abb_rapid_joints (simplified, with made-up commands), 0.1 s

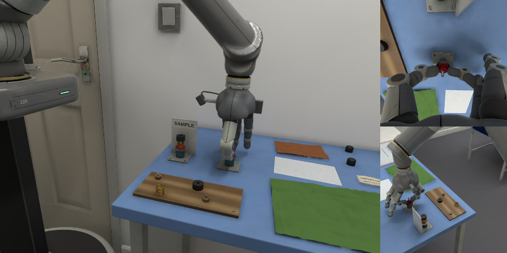R joints -9 44 11 91 -25 54 -81, 640 170 39, 0 0 -100, 0 100 0, 18, tips 0 -23 158, 30 99 175, 0 18 160, -30 95 176. Torso joints 724. Camera 745 -451 326, -32 89 -33, 93 35 4
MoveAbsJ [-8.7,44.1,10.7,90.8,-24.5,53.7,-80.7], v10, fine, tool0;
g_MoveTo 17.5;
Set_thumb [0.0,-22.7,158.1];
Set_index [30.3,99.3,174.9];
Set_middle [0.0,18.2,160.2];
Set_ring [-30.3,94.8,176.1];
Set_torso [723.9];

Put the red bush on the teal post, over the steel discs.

MoveAbsJ [-8.7,44.2,10.7,90.9,-24.5,53.6,-80.6], v20, fine, tool0;
g_MoveTo 19.3;
Set_thumb [0.0,-24.2,158.1];
Set_index [30.3,99.1,175.1];
Set_middle [0.0,19.7,160.2];
Set_ring [-30.3,94.5,176.2];
